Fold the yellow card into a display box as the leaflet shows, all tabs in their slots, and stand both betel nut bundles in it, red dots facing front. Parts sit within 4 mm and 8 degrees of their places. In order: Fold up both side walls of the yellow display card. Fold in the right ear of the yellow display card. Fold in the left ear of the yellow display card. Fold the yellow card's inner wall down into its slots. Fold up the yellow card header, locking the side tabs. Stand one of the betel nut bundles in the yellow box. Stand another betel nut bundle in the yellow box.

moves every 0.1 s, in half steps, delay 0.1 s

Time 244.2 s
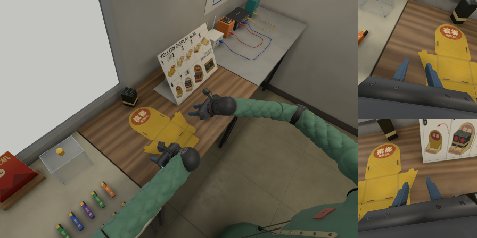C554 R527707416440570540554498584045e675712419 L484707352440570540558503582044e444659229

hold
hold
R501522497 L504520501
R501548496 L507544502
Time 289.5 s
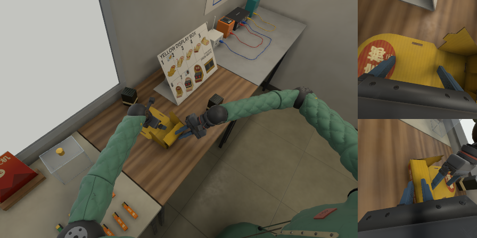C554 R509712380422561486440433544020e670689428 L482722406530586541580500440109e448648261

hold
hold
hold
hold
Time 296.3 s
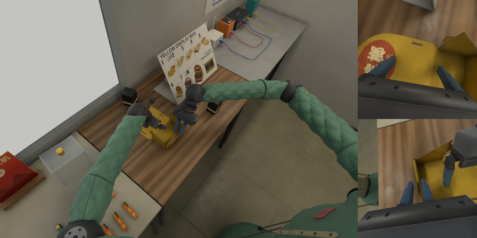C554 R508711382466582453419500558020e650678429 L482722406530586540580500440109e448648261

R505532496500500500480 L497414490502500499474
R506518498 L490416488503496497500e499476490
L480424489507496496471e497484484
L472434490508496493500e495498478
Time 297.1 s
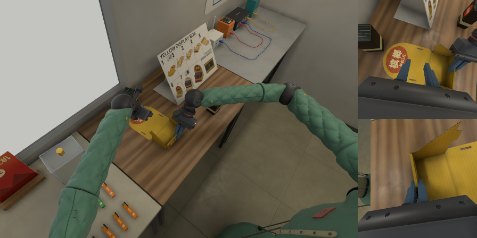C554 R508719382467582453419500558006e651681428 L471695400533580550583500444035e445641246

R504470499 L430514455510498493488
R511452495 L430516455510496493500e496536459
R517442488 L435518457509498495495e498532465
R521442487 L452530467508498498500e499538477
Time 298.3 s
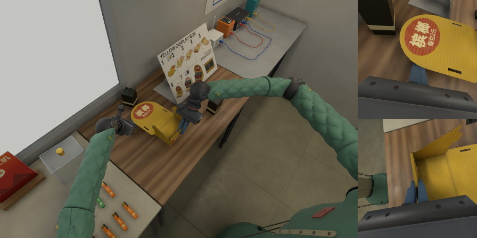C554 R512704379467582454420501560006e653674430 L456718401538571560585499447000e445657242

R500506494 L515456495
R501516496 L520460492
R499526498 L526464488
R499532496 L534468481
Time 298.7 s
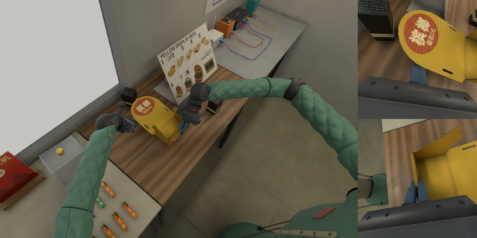C554 R512705379466582454421501561006e654675430 L458711400537571560585500447000e445654241

R501534496 L541472477
R501534496 L547480471
R501532496 L551484468
R499528496 L556490466e498490488
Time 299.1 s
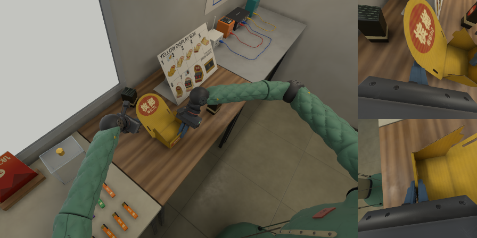C554 R512713379466582454420501561007e654679429 L465706395537571560585500447000e444651235

R499522498 L556494464
R501512496 L555496466
R499506496 L551498470
R499506496 L547502475
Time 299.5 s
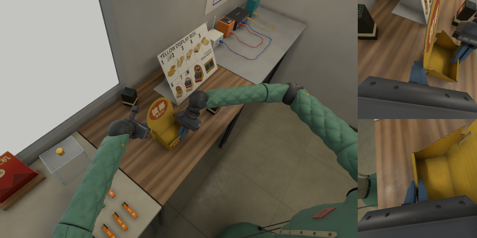C554 R512718379466582454420501560007e655682429 L475704387537571560585500447000e444648229

L542504481
L535506485
R498500494500494500500 L532506488
L532506490
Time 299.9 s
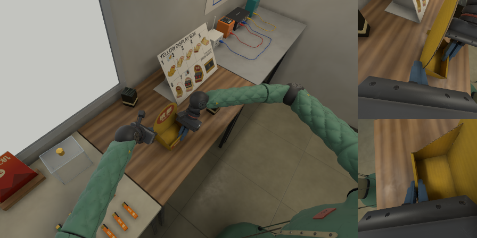C554 R513719379466582454420500560006e655682429 L481703382537570560585500447000e444648224

L532506494
hold
L525508505
L512508513
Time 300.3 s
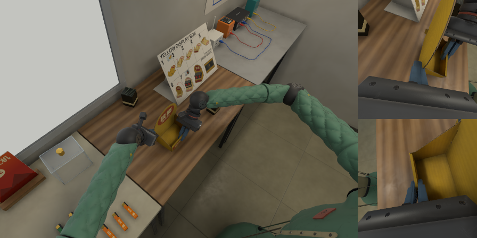C554 R513719379467582453419500559006e656682429 L482703380536571561585501448000e444648222

L499506523e500508540
Re482502495 L489504526e500504540
L484504524
L492504515
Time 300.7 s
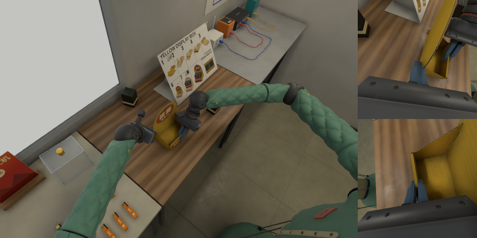C554 R512719380465582455421500561006e655681428 L480703383538571560585500447000e444647226

hold
hold
hold
L500488487501502502500
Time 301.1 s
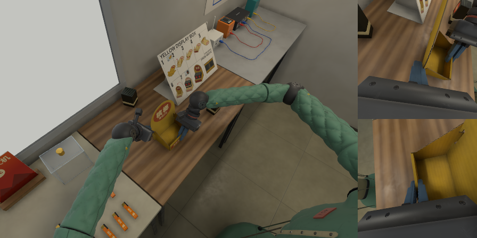C554 R512719380465582455421500561006e655681429 L478704385538571560585500447000e444648227

L496476474501506502500
L501476475
L511488482
L519496486
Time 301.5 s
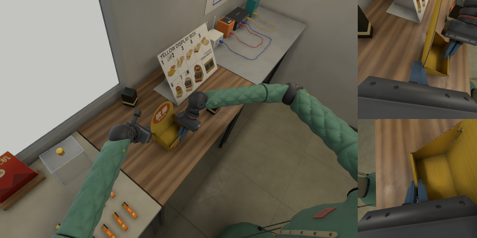C554 R512719379467582454419500559006e654682428 L477701381539571559583500445000e444648223

L524496484
L527498479
L527500479
L527504485
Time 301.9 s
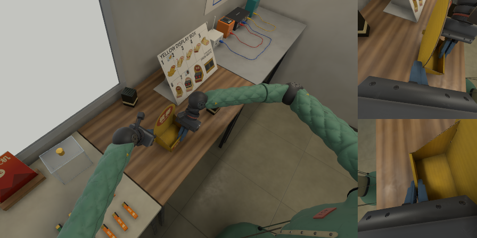C554 R512719378467582453418500557006e654682428 L481700377538571560584501445000e444647220

L522506491497502499500
L522508495
L516508499
L504506511
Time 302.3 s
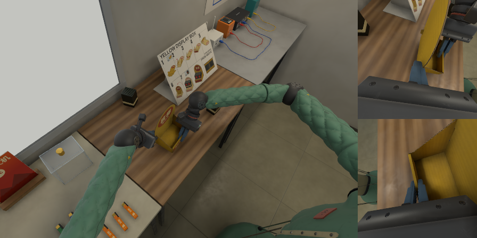C554 R513719378468582453417500556007e654682428 L482700376537571560584502446000e444647218

L488504523
Re491506499 L480502525e499506538
L479500521
L483496514
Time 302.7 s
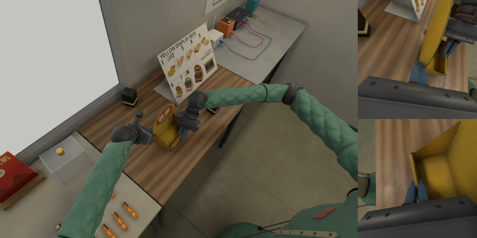C554 R512719379467582453419500558006e654682428 L478701380539571559583500445000e444647222

L490494507
L495496504
hold
hold
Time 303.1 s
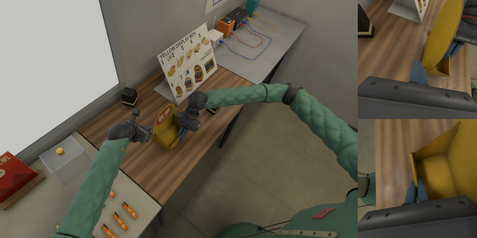C554 R512719379466582454419500559006e654682429 L476701382539571559583500445000e444648224

hold
R502498499500500500520
hold
hold
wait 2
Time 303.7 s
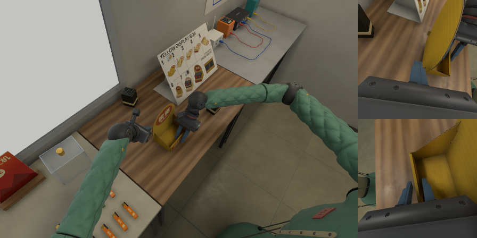C554 R512719379467582454419500559026e654682429 L476701382539571559583500445000e444648224

hold
R504486499 L495494491
R504468501 L482492474
R505444503500500500506 L472488465
R509424508500502500500 L468486466500498500500
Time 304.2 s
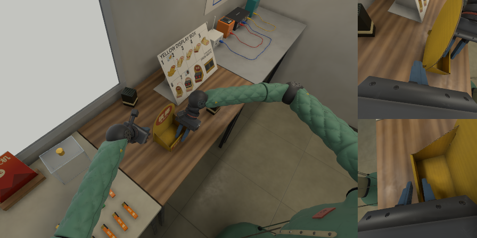C554 R512716379467582454419500559026e654680429 L474700379539571559583500445000e444648221

R510428514500510500509 L472480477500494500510
R514452517498524501500 L475474487500488500507
R514476517499534503500 L481468500500484500504
R512488519499536503500 L486464510500482500500e500480513
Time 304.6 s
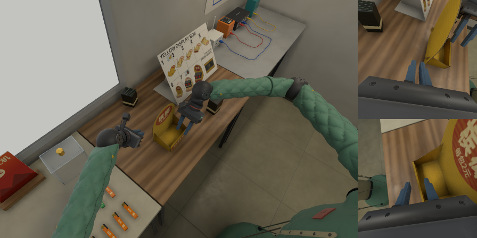C554 R514703381463582456424500566035e657674431 L467697374536571561586500449004e444647214

R512492517499536503504 L491462519501480502506
R512492517498536501500e522490504 L495464525501480502500
R512492517500536500500 L498466526500480500504
R512492519501538502500 L498466528500478500500
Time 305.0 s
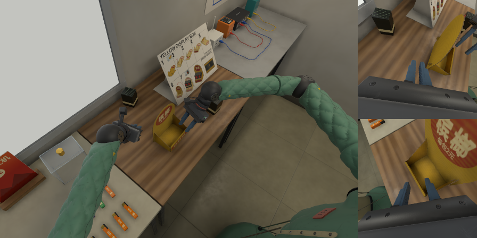C554 R516701385451581467445501584039e665671432 L464690378527571565592500462010e444642215

R514494517499536503505 L498474526500478500504
R514492519499536503500 L498474528503478501500
R514492519501536502500 L500478527503478501503
R514492519501536502500 L498480526500478500500
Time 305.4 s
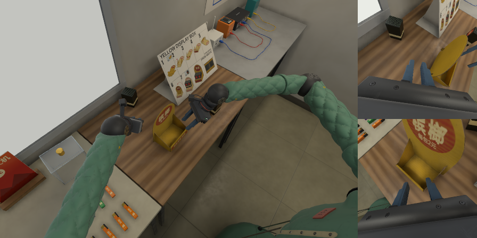C554 R518700390443580482471501596044e670669433 L463684384516570569597500478018e444637220

R516492518500536500504 L498486526500478500504
R514492519500536500500e503494501 L498488528500480500500e502482541
R514492519501536502500 L498492528500478500504
R516494518501536502500 L498494526501478502500
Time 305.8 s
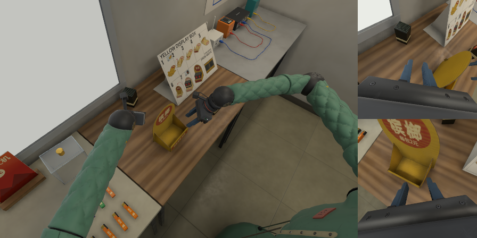C554 R521699394440580499498501600048e673668433 L462681390505570571600500494025e445633225

R516492518501536502505 L499494525501478502503
R516492518501538502500 L497496524500478500500
R518494517500536500500 L498496526500480500504
R518494517500536500500 L498498526501478502500
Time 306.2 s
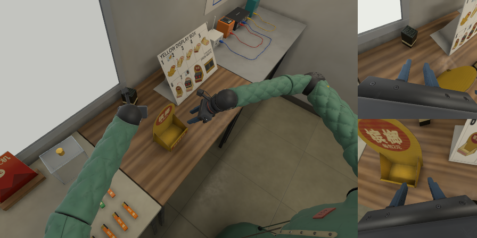C554 R524698398441579516526501596053e674668433 L461681396493570571599500510032e445630232

R519492519503536501504e487500500 L499498525501478502504
R518492517503536501500e485498500 L499496523501478502500
R518492517501538502500e481500500 L497494524502478499503
R518492517500538500500 L498496526500478500500
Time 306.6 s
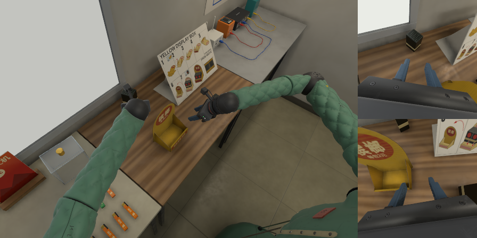C554 R527697403447578531551500586057e672667433 L460681402481570569596500526040e446629240

R520492517502536499505 L498498526501478502504e509496556
R520492517503536501500 L499496525501478502500
R520492517503536501500 L499496523500478500504
R520492517500536500500 L499496523500478500500
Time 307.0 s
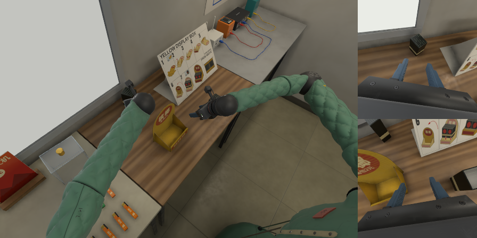C554 R531696407457578546573501568062e668667433 L458681407470569565591500542047e447627249

R520492517500536500504 L499496523501478502503
R522492516502538499500 L499496523501478502500
R522492516502538499500 L499496523501478502504
R519492515502536499500e475490499 L496496522500478500500
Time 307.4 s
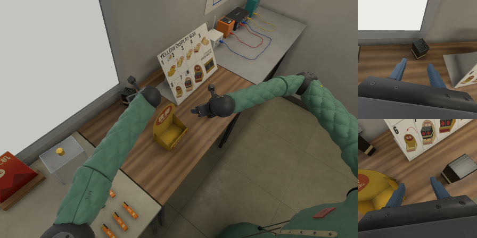C554 R535695410471578556589500545066e664667432 L458681413459569560583500556054e449627258

R521492514502536499505e475468501 L499496523500480500504
R521492514503536501500e477458501 L499498523501480502500e520498559
R521492514502538499500e480456502 L501500523501478502504
R523492512502536499500e472458498 L499498523501478502500
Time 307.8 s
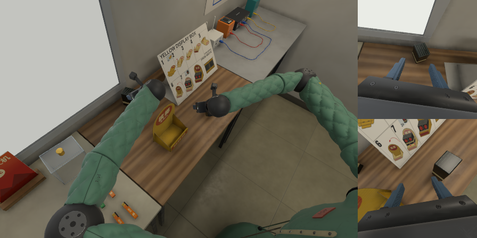C554 R539694414487577563598501519071e659661433 L456681418450569552573500569062e453626267

R523492512502536499504e477458499 L498502521500478500503
R521492512500536500500e479460498 L498508521500478500500
R521488512500536500500e476458497 L499504523501478502504e517510541
R522494510502536499500e475462495 L500510521501478502500
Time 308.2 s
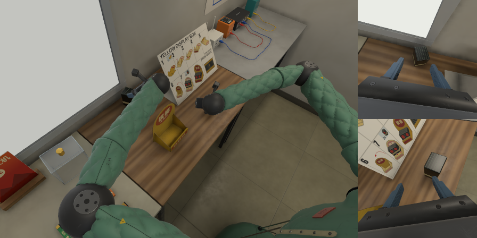C554 R543693417505576565600500491075e655650433 L456682424442569543560500580069e456625278

R520492511502536499505e480464496 L501510523501478502504
R520492511500536500500e479460494 L500514521500478500500
R520490511500538500500e474446491 L498512521500478500503
R521492508501536497500e476444491 L500514521501480502500
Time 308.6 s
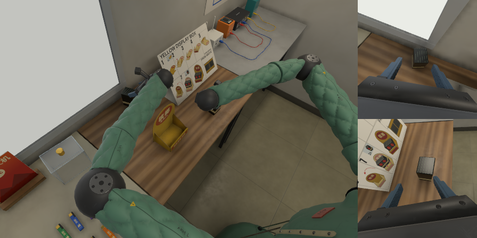C554 R547692420523575561593500464080e652640432 L455686429435569533546500589077e461628288

R519492507501532497504e478452490 L500516519501480502504
R517492507500530500500e485464492 L499512517500482500500
R512494505500524500500e483476493 L500508513500488500500
R509494501500516500500e484488495 L500504508501492502500
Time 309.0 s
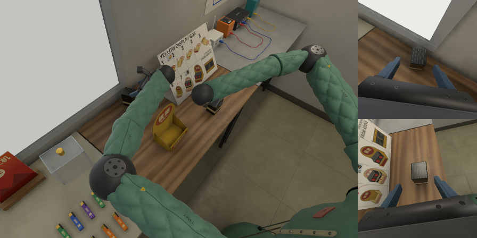C554 R551691422539575554581500442084e649628430 L454690433431568523532500595084e466630298

R506494498500510500500e486496496 L501502504501494502500
hold
hold
hold
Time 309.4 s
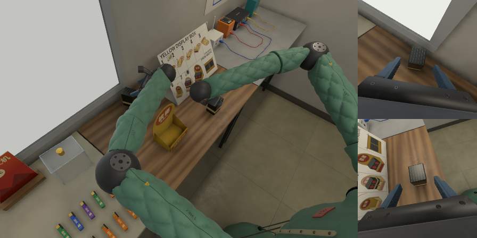C554 R553690423543575551576500435084e648625429 L454691435429568520528500596084e468631301

hold
hold
L499498496
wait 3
R509520508e492486496 L488520502
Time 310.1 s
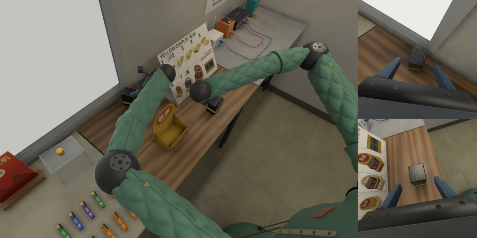C554 R553690423543575551576500435084e648625429 L454691435429568520528500596084e468631301

R518544517e491470492 L477542507
R519550521e491472492 L473550508501500497500
R519546519e492482494 L473544508
R518534517e492484494 L476534505
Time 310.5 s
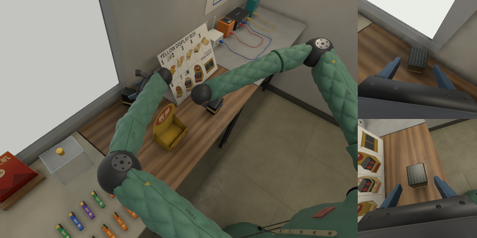C554 R555698426543574551576500435084e649619428 L450699436430568520528500596084e468635302

R517524514e491496497 L482522503
R508510506 L492508500
hold
hold
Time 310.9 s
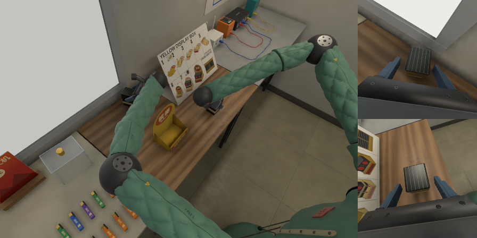C554 R558705430543574551576500435084e649615427 L446705437430569520528500596084e468639302

hold
R501498497502500499460 L501496497500500500460
R501496497502500499460 L501496497500500500460
R501496497500500500460 L501496497500500500460
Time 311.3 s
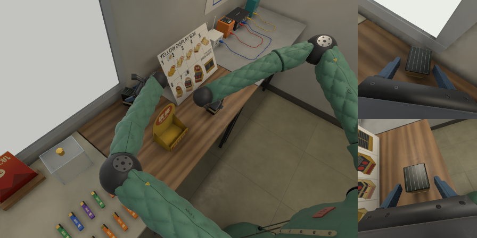C554 R558705430543574551576500435080e649616427 L446705437430568520528500596078e468639302

R502496499500500500460 L501496497500500500460
R502498499500500500490 L501496497500500500490
R501498497500500500490 L501496497500500500490
R501476497500500500490 L501486496500500500490
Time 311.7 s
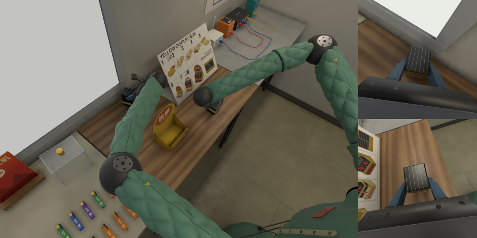C554 R558705430543574551576500435055e649616427 L446705437430569520528500596055e468639302

R501440497e498474492 L503468491
R497416497501496502500e498434480 L504454480500502500500
R492414494500486500500e497430476 L503450470500506500500
R487430491500476500500e501454483 L498456459500510500500
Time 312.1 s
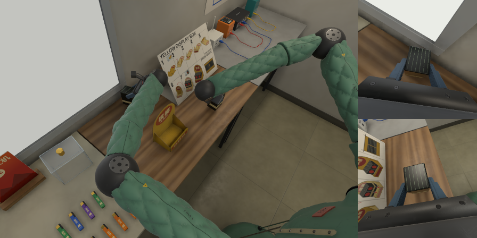C554 R558692430541574552578501437055e651607425 L446698435430569521529500596055e467636300

R482464491500468500500 L496466453500514500500
R482488495500464500500 L494472447500518500500
R482494495500462500500 L494480439500522500500
R481494493500462500500 L492484433500524500500e464498423
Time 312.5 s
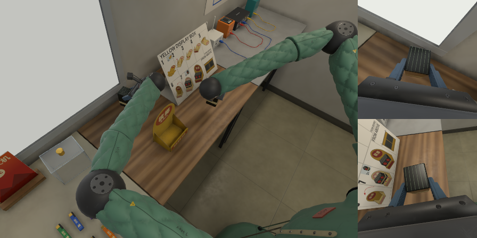C554 R554686428528575561591500459055e654599422 L445692424433568529540500592055e460631287

R482494489502464499500 L491482431500526500500e467496420
R482494489502464499500e510524512 L493482431500526500500e471500419
R482496489500462500500e515528514 L495484430500524500500e473506420
R481498493498462501500e516516510 L497484436499524498500e478506421
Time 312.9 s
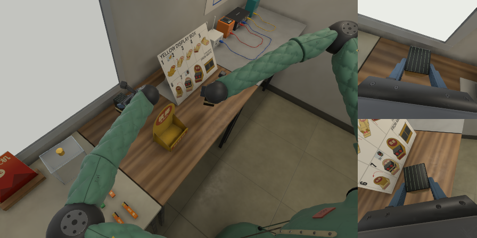C554 R549685426510574567599500486055e657599423 L443689409440568542557500582055e452629267

R481494491500464500500 L501486441499524498500e482506428
R482494491500464500500 L506488444500524500500e485508431
R482494491500462500500 L508486445500526500500e487510431
R482494491501462502500 L513486448500526500500e490506434
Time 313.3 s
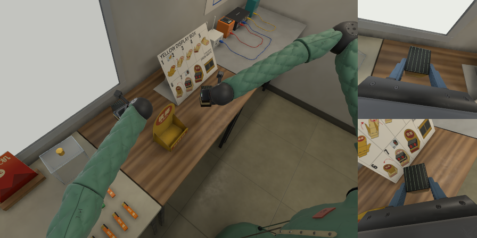C554 R545684425492574567599499514055e662600424 L443686396449568552571500570055e447629247

R484496488501462502500 L516488449500526500500
R484496488500464500500 L519490452500524500500
R484496488500464500500 L522490457500524500500
R484496488498462501500e518512505 L525490459500526500500
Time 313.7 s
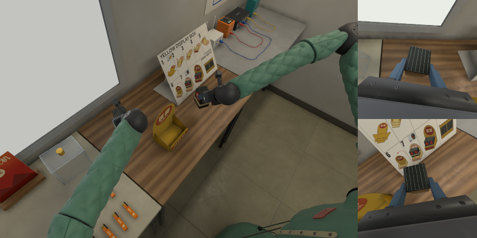C554 R540684422473574562591499541055e668601425 L447685385460568561583500555055e445630230

R484496488498462501500e520510504 L527490460500526500500
R483494486500462500500e516514505 L529490460500526500500
R483494486500462500500e517516507 L532492461500524500500
R484494488501464502500e516514505 L532492463500524500500
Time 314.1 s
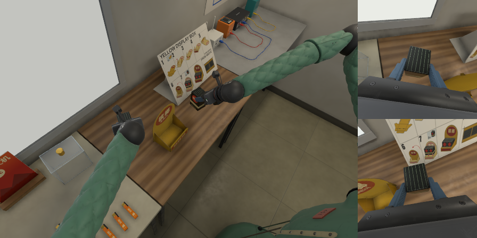C554 R536683419457574551576499565055e674602425 L452683377472568568592500538055e445631217

R484496488501464502500e512514505 L532494463500526500500
R485496486500464500500e512514505 L532494463499526498500
R485494486498462501500e512512505 L532490463500524500500
R487494485498462501500e509510503 L533492465500524500500
